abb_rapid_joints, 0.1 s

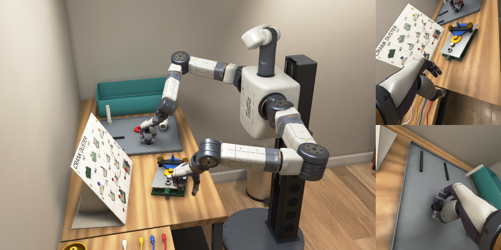R joints 101 34 -116 107 56 -80 113, 573 -166 22, 0 0 -100, 85 -52 0, 20, tips 15 29 124, 24 64 125, 6 64 125, -10 40 66, -21 39 60. L joints 82 85 -75 99 113 -67 -39, 489 411 132, 0 0 -100, -64 77 0, 40, tips 15 -20 124, 23 -75 125, 6 -75 125, -10 -41 65, -22 -39 59. Torso joints 608. Base. Camera 677 1453 926, -16 -88 -45, -98 20 -2
T_ROB_R: MoveAbsJ [100.9,33.7,-116.3,107.2,56.2,-79.6,112.7], vmax, fine, tool0;
T_ROB_R: g_MoveTo 20.4;
T_ROB_R: Set_thumb [15.2,28.8,124.3];
T_ROB_R: Set_index [23.5,64.4,125.3];
T_ROB_R: Set_middle [6.3,63.8,125.2];
T_ROB_R: Set_ring [-10.0,40.2,66.4];
T_ROB_R: Set_little [-21.0,39.0,59.5];
T_ROB_L: MoveAbsJ [81.7,84.7,-74.5,99.3,113.0,-67.2,-39.1], vmax, fine, tool0;
T_ROB_L: g_MoveTo 40.0;
T_ROB_L: Set_thumb [14.8,-19.6,124.2];
T_ROB_L: Set_index [23.4,-74.6,125.1];
T_ROB_L: Set_middle [6.1,-74.6,125.4];
T_ROB_L: Set_ring [-10.2,-40.7,65.5];
T_ROB_L: Set_little [-21.5,-38.7,59.4];
Set_torso [607.8];
Set_base [0.0,0.0,0.0];

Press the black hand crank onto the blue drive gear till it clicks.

T_ROB_R: g_MoveTo 18.4;
T_ROB_R: Set_thumb [15.2,27.8,124.2];
T_ROB_R: Set_index [23.5,59.9,125.3];
T_ROB_R: Set_middle [6.3,63.2,125.3];
T_ROB_R: Set_ring [-10.1,40.0,66.0];
T_ROB_R: Set_little [-20.7,39.0,59.1];
T_ROB_L: g_MoveTo 40.2;
T_ROB_L: Set_thumb [14.9,-19.4,124.2];
T_ROB_L: Set_index [23.4,-74.7,125.1];
T_ROB_L: Set_middle [6.1,-74.7,125.4];
T_ROB_L: Set_ring [-10.3,-40.7,65.3];
T_ROB_L: Set_little [-21.4,-38.9,58.6];
